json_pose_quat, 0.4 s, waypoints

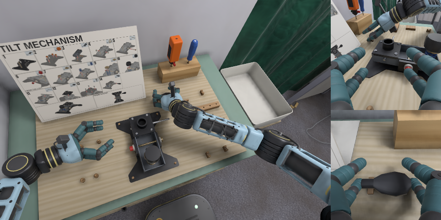R 640 -22 46, 82 0 -57, 0 -100 0, 51, tips 19 -36 131, 19 31 131, -19 46 131, -19 -44 131. L 492 247 125, 24 -94 -22, -97 -25 -1, 59, tips 19 38 131, 19 -38 131, -19 -37 132, -19 38 131. Base. Camera 253 182 692, 42 -25 -87, -33 -94 11
{"right": {"position": [0.640, -0.022, 0.046], "rotation": [0.001, -0.887, 0.002, -0.462], "gripper": 0.051, "thumb": [0.019, -0.036, 0.131], "index": [0.019, 0.031, 0.131], "middle": [-0.019, 0.046, 0.131], "ring": [-0.019, -0.044, 0.131]}, "left": {"position": [0.492, 0.247, 0.125], "rotation": [0.381, 0.616, -0.481, 0.495], "gripper": 0.059, "thumb": [0.019, 0.038, 0.131], "index": [0.019, -0.038, 0.131], "middle": [-0.019, -0.037, 0.132], "ring": [-0.019, 0.038, 0.131]}, "base": [0.000, 0.000, 0.000]}

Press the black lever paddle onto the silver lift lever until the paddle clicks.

{"right": {"position": [0.640, -0.022, 0.068], "rotation": [0.002, -0.888, 0.002, -0.461], "gripper": 0.067, "thumb": [0.019, -0.042, 0.131], "index": [0.019, 0.042, 0.131], "middle": [-0.019, 0.038, 0.131], "ring": [-0.019, -0.039, 0.131]}, "left": {"position": [0.492, 0.248, 0.125], "rotation": [0.379, 0.615, -0.483, 0.495], "gripper": 0.060, "middle": [-0.019, -0.038, 0.132], "ring": [-0.019, 0.038, 0.132]}}
